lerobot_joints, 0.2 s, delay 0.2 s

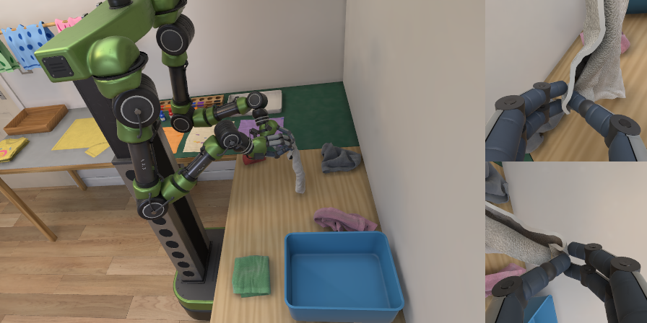R joints -24 -20 143 2 -87 14, 465 -65 328, 93 27 -25, 29 -10 95, 0, tips 0 -4 142, 12 10 147, -12 3 143. L joints -1 -18 124 40 -91 12, 466 90 199, 77 -41 -49, -64 -51 -58, 0, tips 0 9 145, 12 -7 146, -12 -7 147. Torso joints 718. Base. Camera 508 -933 1062, -18 73 -66, 98 9 -17
{"right_j1.pos": -24.2, "right_j2.pos": -19.5, "right_j3.pos": 143.1, "right_j4.pos": 1.6, "right_j5.pos": -87.4, "right_j6.pos": 14.2, "right_grip.pos": 0, "right_thumb_x.pos": 0.0, "right_thumb_y.pos": -4.0, "right_thumb_z.pos": 141.7, "right_index_x.pos": 11.5, "right_index_y.pos": 10.0, "right_index_z.pos": 146.7, "right_middle_x.pos": -11.5, "right_middle_y.pos": 2.9, "right_middle_z.pos": 143.5, "left_j1.pos": -0.9, "left_j2.pos": -18.3, "left_j3.pos": 124.2, "left_j4.pos": 39.7, "left_j5.pos": -91.2, "left_j6.pos": 12.0, "left_grip.pos": 0, "left_thumb_x.pos": 0.0, "left_thumb_y.pos": 8.6, "left_thumb_z.pos": 145.4, "left_index_x.pos": 11.5, "left_index_y.pos": -7.3, "left_index_z.pos": 146.5, "left_middle_x.pos": -11.5, "left_middle_y.pos": -7.4, "left_middle_z.pos": 146.7, "t1.pos": 717.8, "forward.pos": 0.0, "left.pos": 0.0, "turn_left.pos": 0.0}

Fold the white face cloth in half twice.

{"right_j1.pos": -26.0, "right_j2.pos": -17.2, "right_j3.pos": 142.5, "right_j4.pos": 0.2, "right_j5.pos": -88.5, "right_j6.pos": 16.4, "right_grip.pos": 0, "right_thumb_x.pos": 0.0, "right_thumb_y.pos": 3.6, "right_thumb_z.pos": 138.5, "right_index_x.pos": 11.5, "right_index_y.pos": -1.8, "right_index_z.pos": 141.5, "right_middle_x.pos": -11.5, "right_middle_y.pos": -1.2, "right_middle_z.pos": 141.9, "left_j1.pos": -0.6, "left_j2.pos": -13.7, "left_j3.pos": 113.8, "left_j4.pos": 51.7, "left_j5.pos": -92.2, "left_j6.pos": 15.4, "left_grip.pos": 0, "left_thumb_x.pos": 0.0, "left_thumb_y.pos": 7.1, "left_thumb_z.pos": 144.7, "left_index_x.pos": 11.5, "left_index_y.pos": -7.0, "left_index_z.pos": 145.6, "left_middle_x.pos": -11.5, "left_middle_y.pos": -6.4, "left_middle_z.pos": 145.9, "t1.pos": 717.9, "forward.pos": 0.1, "left.pos": 0.0, "turn_left.pos": 0.0}
